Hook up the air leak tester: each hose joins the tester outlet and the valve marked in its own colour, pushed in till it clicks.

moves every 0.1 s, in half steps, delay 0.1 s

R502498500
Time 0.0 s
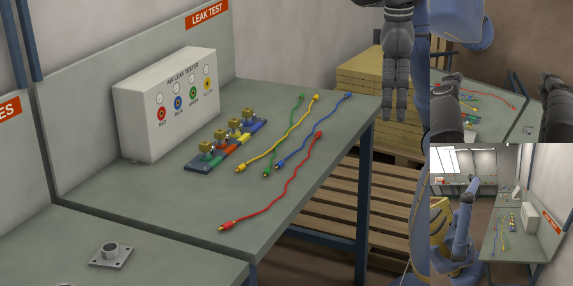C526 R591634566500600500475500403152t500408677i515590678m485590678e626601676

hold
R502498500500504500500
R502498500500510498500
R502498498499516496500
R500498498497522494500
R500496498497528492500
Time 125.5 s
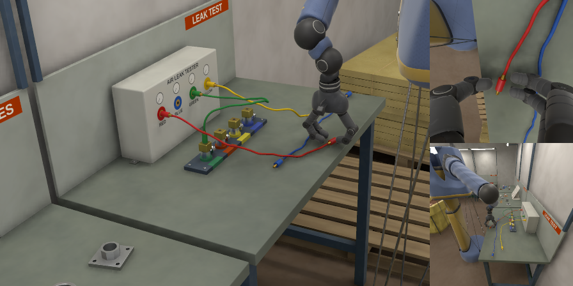C526 R574710666505600507418500557031t500472659i515526660m485526660e601573752

R500510498
hold
R501502496i500501502
hold
hold
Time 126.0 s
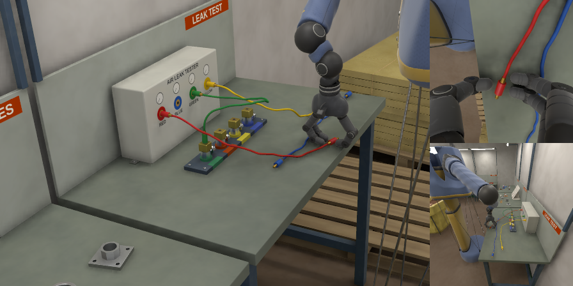C526 R574712667505600507418500557030t500473658i515525658m485526660e601574751

R499500496t500505500i500497502m500495500
hold
R499498496i500497501m500495500
Rt500503500i500496501m500495500
Ri500496501m500495500
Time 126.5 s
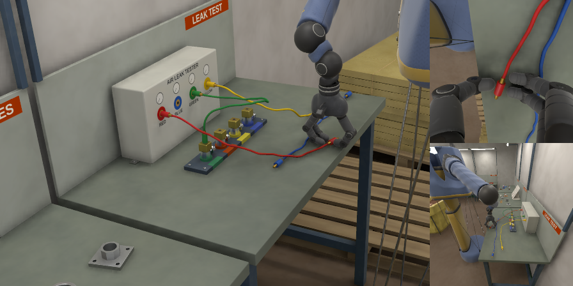C526 R574712666504600507418500557022t500477658i515523659m485521660e601574751

Rt500503500i500496501m500495500
Rt500503500i500496501m500495500
Rt500504500i500496501m500495500
Rt500504500i500496501m500495500
Rt500499500i500496501m500501500
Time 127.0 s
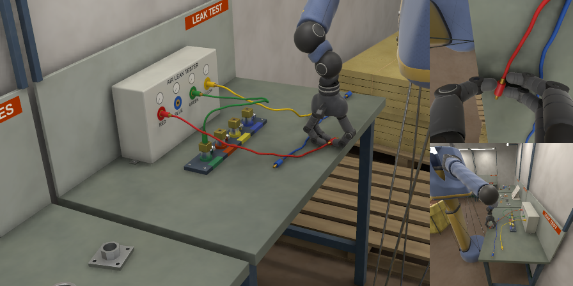C526 R574712666505600507418500557012t500481659i515518659m485514660e601574751

Ri500496501m500501500
Ri500495500
hold
Ri500495501
hold
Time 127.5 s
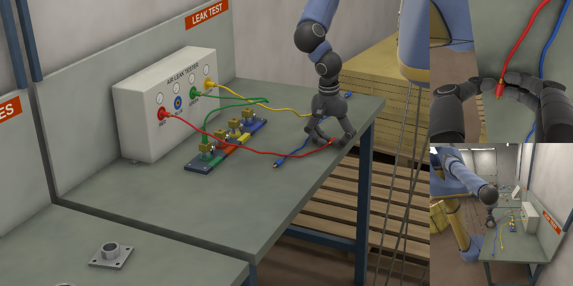C526 R574712666505600507418500557012t500480659i515514660m485515660e601574751

R503498495i500495501
R504498497i500495500
R502496498500500500500t500506497i500497498m500496498
Rt500511495i500494496m500492496
R502496498t500515492i500491494m500489494
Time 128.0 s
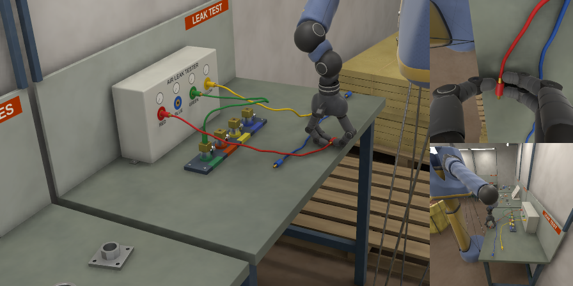C526 R574712666504600506418500557010t500480659i515511660m485514660e601574751

R502492498m500490495
R500482498498500502500t500513493m500490495
R493462497493500507500i500490494
R488438500484500513500e589444534
R482424501479500518500m500489495e615424541
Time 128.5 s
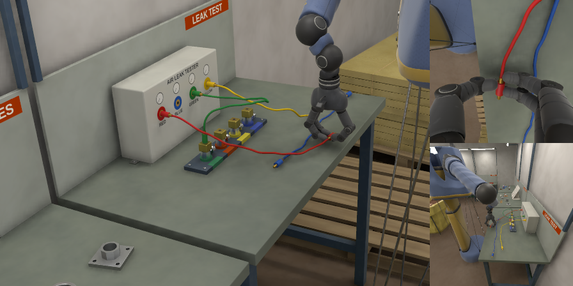C526 R572706666501600503418499557007t500482658i515511660m485513660e606572753

R478422502475502522500e636424536
R476420500474504525500e651432527
R472414503472510527500e661436515
R470410501470514527500
R468406501471518529500
